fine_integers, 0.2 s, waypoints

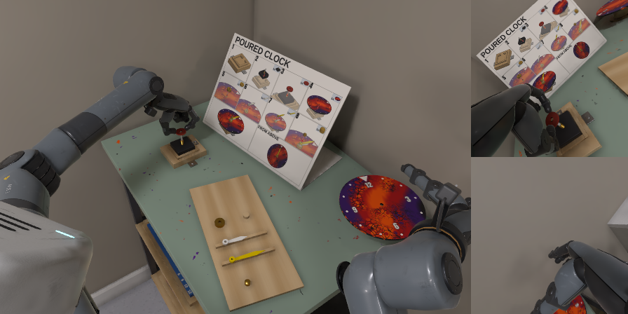R 636 -27 353, 67 73 -16, 70 -68 -21, 96, tips 17 -13 122, 29 106 123, 6 107 125, -18 107 121. L 550 636 83, 0 0 -100, -100 9 0, 12, tips 17 -26 108, 26 -65 109, 6 -45 65, -13 -42 58. Camera 129 -144 783, 46 57 -68, 77 -63 -1
63601,-2699,35311,-19069,-6102,-14736,9600,1684,-1265,12195,2906,10597,12349,560,10689,12460,-1797,10680,12108,54974,63610,8316,21187,-23169,-50,1247,1698,-2606,10772,2561,-6505,10869,560,-4502,6482,-1346,-4206,5763

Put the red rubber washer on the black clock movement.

63588,-2708,35315,-19069,-6101,-14736,9600,1683,-1259,12197,2905,10594,12350,560,10686,12460,-1797,10677,12109,55017,63590,7159,21185,-23164,-50,0,1787,-2910,10629,2556,-6058,10695,560,-4503,6473,-1333,-4210,5754
